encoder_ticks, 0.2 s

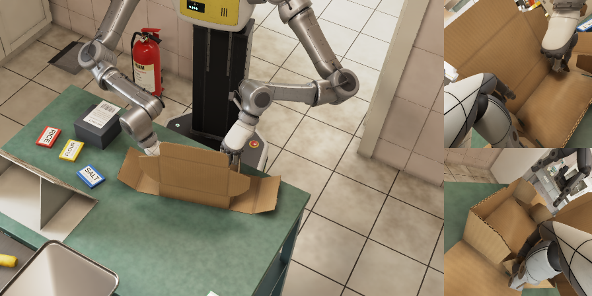R joints 52 22 -51 84 66 -64 -42, 679 32 855, 22 -2 -98, -6 100 -3, 0, tips 19 44 122, 20 59 124, 7 49 65, -11 47 60. L joints 32 51 -38 123 37 -77 44, 609 226 939, 0 0 -100, -96 29 0, 72, tips 9 9 133, 16 -111 135, 7 -47 80, -11 -44 71. Torso joints 753. Base. Camera 1778 466 2362, -64 -15 -75, -28 96 5
2645,2295,1472,3002,2801,1321,1576,0,19,44,122,20,59,124,7,49,65,-11,47,60,2412,2630,1615,3449,2472,1169,2547,72,9,9,133,16,-111,135,7,-47,80,-11,-44,71,753,0,0,2048

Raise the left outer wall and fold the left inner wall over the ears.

2646,2290,1471,2989,2811,1321,1566,0,22,67,110,23,40,111,7,48,68,-11,47,60,2385,2651,1639,3447,2483,1190,2549,60,11,-1,134,16,-102,136,7,-47,81,-11,-44,71,753,0,0,2048
